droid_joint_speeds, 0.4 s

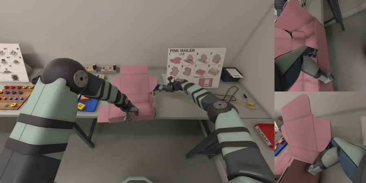R joints 83 23 60 39 0 -50 -3, 655 -104 881, -32 86 -40, 91 16 -38, 81, tips 14 -6 103, 18 90 104, 3 90 105, -11 90 102. L joints 122 -8 17 97 -1 -7 -35, 488 37 828, -17 22 -96, -63 73 27, 81, tips 13 6 103, 18 -89 104, 4 -90 105, -11 -90 102. Torso joints 713. Base. Head 0 47. Camera 133 -2 1446, 68 0 -73, 0 -100 0

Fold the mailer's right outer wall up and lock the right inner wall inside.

[-0.07, 0.37, 0.15, 0.65, -0.33, 0.18, -0.17, 0.00, -0.004, -0.001, 0.000, -0.004, -0.004, 0.000, 0.000, 0.000, 0.000, 0.000, 0.000, 0.000, 0.00, 0.00, 0.00, 0.00, 0.00, 0.00, 0.00, 0.16, 0.000, 0.000, 0.000, 0.000, 0.000, 0.000, 0.000, 0.000, 0.000, 0.000, 0.000, 0.000, 0.000, 0.000, 0.000, 0.000, 0.00, 0.00]
